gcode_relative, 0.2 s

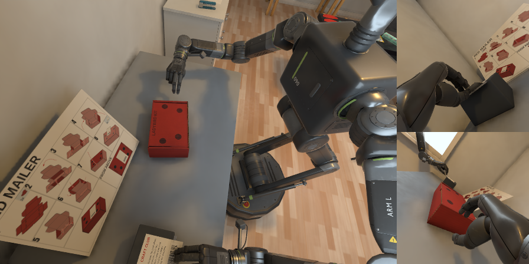R 484 -234 847, 17 55 -82, 24 78 58, 46, tips 15 16 125, 24 77 125, 6 78 125, -10 40 66, -21 39 60. L 537 418 847, 89 -7 -45, -44 16 -88, 0, tips 15 -42 124, 24 -55 126, 7 -54 125, -10 -40 63, -21 -39 57. Base. Camera 554 431 1503, -17 -54 -83, -98 15 10

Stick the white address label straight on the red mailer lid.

T1 G91 G1 X0.4 Y0.1 Z-0.2 A0.0 B0.0 C0.0 S45.9
T2 G91 G1 X3.1 Y-1.1 Z14.1
T2 M100 (ring) 0.0 0.0 -0.9
T2 M100 (little) -0.5 -0.1 -1.6
